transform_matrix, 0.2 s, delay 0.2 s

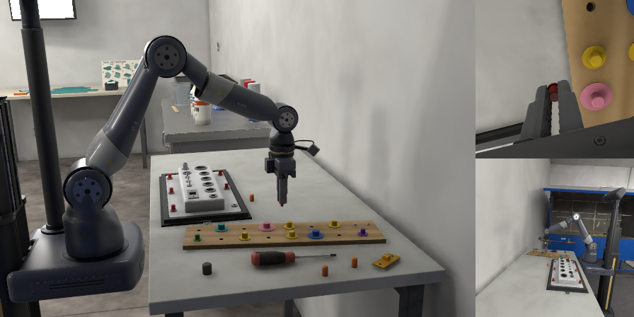R 558 28 76, 0 0 -100, -1 -100 0, 10. Base. Camera 237 -1196 531, 16 95 -26, 99 -17 -3
matrix: 1.000 -0.014 -0.004 0.558 -0.014 -1.000 0.005 0.028 -0.004 -0.005 -1.000 0.076; gripper: 0.010
base: 0.000 0.000 0.000

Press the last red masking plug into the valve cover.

matrix: 1.000 -0.015 -0.012 0.491 -0.015 -1.000 0.002 0.104 -0.012 -0.002 -1.000 0.081; gripper: 0.000
